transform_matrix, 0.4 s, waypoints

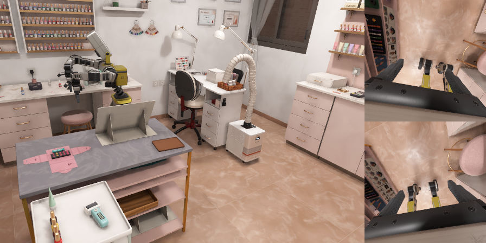R 386 -92 133, 0 0 -100, 1 -100 0, 110. L 349 196 123, 0 0 -100, 1 -100 0, 106. Base. Camera 469 2473 898, -41 -82 -41, -90 43 6
right matrix: 1.000 0.009 -0.002 0.386 0.009 -1.000 0.003 -0.092 -0.002 -0.003 -1.000 0.133; gripper: 0.110
left matrix: 1.000 0.010 -0.002 0.349 0.010 -1.000 0.000 0.196 -0.002 0.000 -1.000 0.123; gripper: 0.106
base: 0.000 0.000 0.000

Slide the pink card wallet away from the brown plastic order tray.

right matrix: 1.000 0.009 0.000 0.386 0.009 -1.000 0.004 -0.092 0.000 -0.004 -1.000 0.133
left matrix: 1.000 0.010 -0.001 0.348 0.010 -1.000 0.000 0.197 -0.001 0.000 -1.000 0.123
base: 0.102 0.008 0.157
